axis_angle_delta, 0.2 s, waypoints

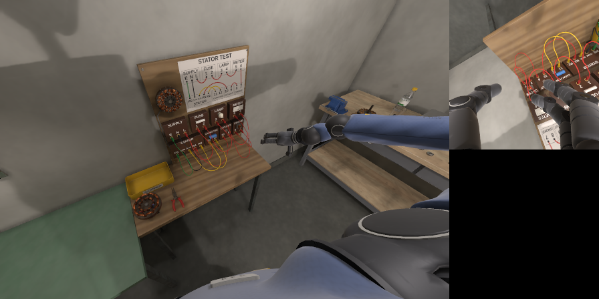R 670 -499 315, 70 12 -70, 21 91 36, 70, tips 0 -56 177, 15 47 180, -15 25 175. Base. Head -20 45. Camera 131 -38 931, 66 -23 -72, -34 -94 -1

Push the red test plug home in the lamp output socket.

position: -3.5 -0.6 1.3; rotation: 0.45 0.76 0.47 0.1; gripper: 15.2; thumb: 0.0 -3.5 0.0; index: 0.0 3.9 -0.1; middle: 0.0 6.2 0.4
base: 0.0 0.0 0.1
head: 0.5 -0.1
